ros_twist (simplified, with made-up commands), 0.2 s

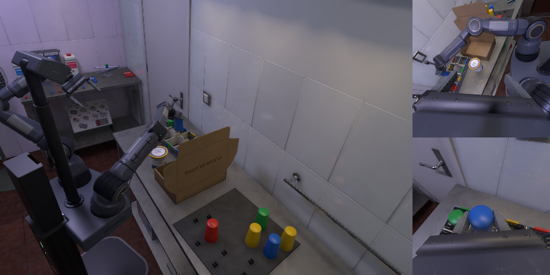R 792 51 1076, 75 12 -65, 16 -99 0, 53. L 257 176 1370, 32 -68 -66, -92 -5 -40, 110. Base. Camera -364 -991 1982, 68 47 -57, 60 -80 6

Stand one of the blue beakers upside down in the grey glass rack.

right_twist: {linear: {x: 0.002, y: -0.001, z: -0.207}, angular: {x: 0.03, y: 0.00, z: 0.04}}
right_gripper: {position: 0.050}
left_twist: {linear: {x: -0.002, y: -0.001, z: 0.000}, angular: {x: 0.00, y: 0.00, z: 0.00}}
left_gripper: {position: 0.110}
cmd_vel: {linear: {x: 0.000, y: 0.000}, angular: {z: 0.00}}
